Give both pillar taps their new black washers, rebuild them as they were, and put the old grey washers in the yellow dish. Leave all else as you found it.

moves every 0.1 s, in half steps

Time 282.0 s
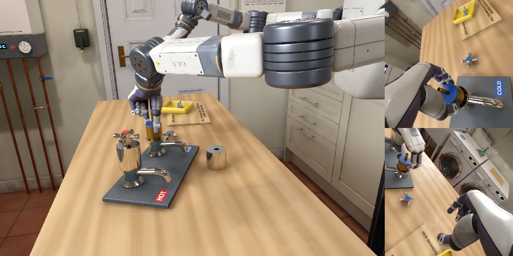C520 R481540505500600500415500448030t515515624i515577625m506544574r490540566l478539560e562508571 L471567440500600500530500405035t515479624i524428626m506428625r490457556l478458551e539512364

L499500498500610500500t500483496i498508498m500508498
L500500500500616500500t500481495i498509497m500509497
L500500500500612500500t500480495i498510498m500510497
L500500500500598500500i499510498
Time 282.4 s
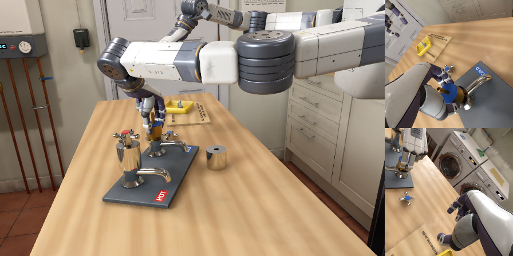C520 R481540505500600500415500448030t515515624i515577625m506544574r490540566l478539560e562508571 L471567439500600501459501409035t516478624i524428625m506428625r490457556l478458551e531518382

L501498502498570501500t499480495
L501498502497538500500
hold
L500498500497502500500
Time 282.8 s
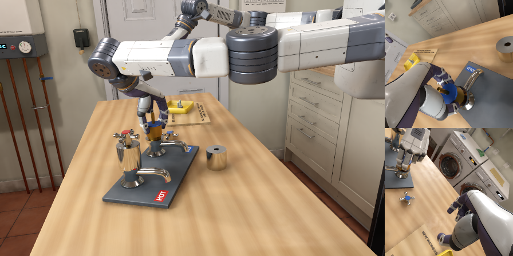C520 R481540505500600500415500448030t515515624i515577625m506544574r490540566l478539560e562508570 L471567439500600501438501421034t515478624i524428625m506428625r490457556l478458551e528516397

hold
Lt499487497i499506498m500506498
L501498502498498501500t500496499i500502499m500502499
L500500500498492501500t500501500i500499500m500499500
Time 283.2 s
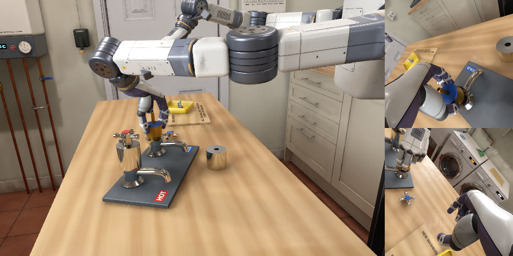C520 R481540505500600500415500448030t515515624i515577625m506544574r490540566l478539560e562508571 L471567439500600500439500421036t515479624i525428625m506428625r490457556l478458551e528516396

L500500500500468500500t500503500i500497500m500497500e507498447
L500498500500440500500t500504500i500495500m500495500
L500500497500410500500
L500500497500392500500m500498500r500501502l500501501
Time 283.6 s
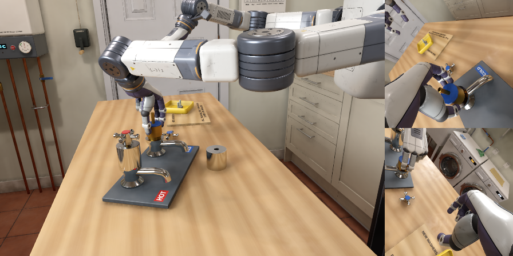C520 R481540505500600500415500448030t515515624i515577625m506544574r490540566l478539560e562508571 L471567439500600499478499402045t515483624i525423625m506423625r490457556l478458551e531517382

L500500497502390499500i499500500r500503503l501502503e547492386
L501498502503394500500r500502506l501502506
L501498502503402500500r500500504l500500504
L501498502501410502500r500500503l500500503
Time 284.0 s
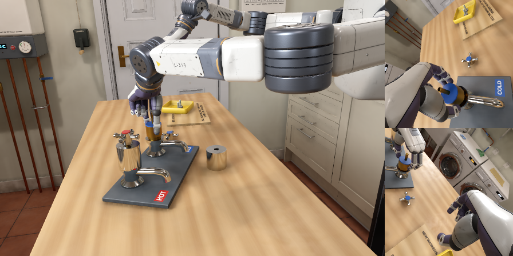C520 R481540505500600500415500448030t515515624i515577625m506544574r490540566l478539560e562508570 L471567439500600499545499411045t515484624i524423625m506423625r490459562l478460556e539514364

L500500500500414500500r500500502l500500502
L501500502500416500500r500500502
L501500502503414500500r500500502l500500502
L501500502501412502500r500500502l501500501
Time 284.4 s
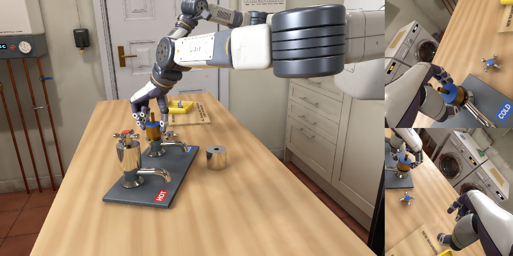C520 R481540505500600500415500448030t515515624i515577625m506544574r490540566l478539560e562508570 L471567439500600500585500448045t515484624i524423625m506423625r490459564l478460558e541509360

L498500501500402500500
L498500501500392500500r500500501l501501501
L497500500500384500500r500501501
L498500501500382500500e459502584
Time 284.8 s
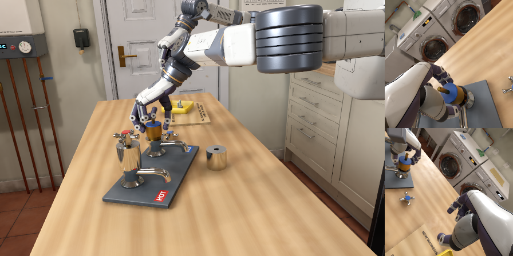C520 R481540505500600500415500448030t515515624i515577625m506544574r490540566l478539560e562508570 L471567439500600501599500516045t515484624i524423625m506423625r490460566l479461560e536508368

L498500501499380498500
L500500500499376498500
L500502500499378498500e468516613
L501502502499378498500e474508615
